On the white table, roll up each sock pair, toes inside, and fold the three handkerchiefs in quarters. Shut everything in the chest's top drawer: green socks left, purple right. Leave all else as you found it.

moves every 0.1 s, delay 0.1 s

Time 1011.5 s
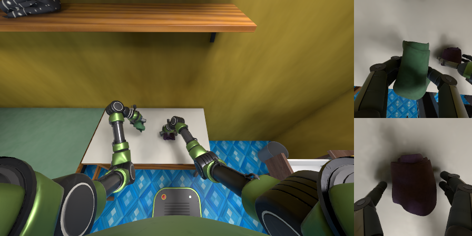C554 R484719370498599514599500513106t500438645i512561647m488562647e537641289 L433676370500598521600499503014t500516644i512485646m488484646e438647278 E500554

Rt500512500i500488500m500489500
Rt500512500i500488500m500489500
Rt500513500i500488500m500489500
Rt500512500i500488500m500489500
Rt500512500i500488500m500488500
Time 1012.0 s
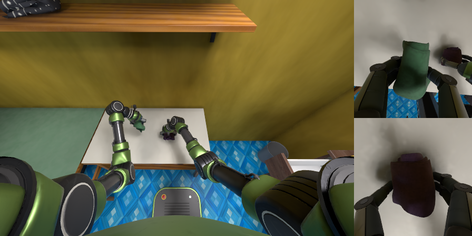C554 R484719370498599514599500513068t500458645i512542647m488544647e537641289 L433676370500598521600499503014t500516644i512485646m488484646e438647278 E500554

Rt500511500i500488500m500488500
Rt500505500i500495500m500489500
Rt500504500i500495500m500495500
Ri500499500
Rt500506499i500496499m500497499
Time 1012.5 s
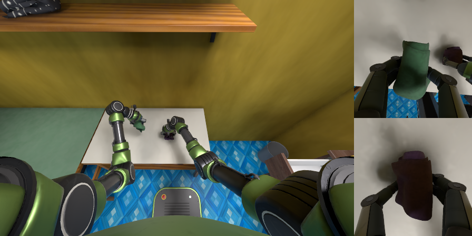C554 R484719370498599514599500513044t500470646i512530647m488531647e537641289 L433676370500598521600499503014t500516644i512485646m488484646e438647278 E500554

Rt500509498i500493498m500494498
Rt500509498i500492499m500493499
hold
Rt500503500
hold
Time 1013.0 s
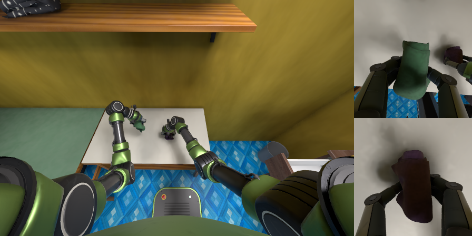C554 R484719370498599514599500513030t500477645i512523646m488525646e537641289 L433676370500598521600499503014t500516644i512485646m488484646e438647278 E500554

Rt500500501i500499500m500499500
hold
Rt500499500
hold
Ri500500501
Rm500500501
hold
Rt500500501
hold
Rm500499499
Rt500501500
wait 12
Rt500504499i500497499m500497500
Rt500507498i500494498m500494499
Rt500509497i500493498m500493498
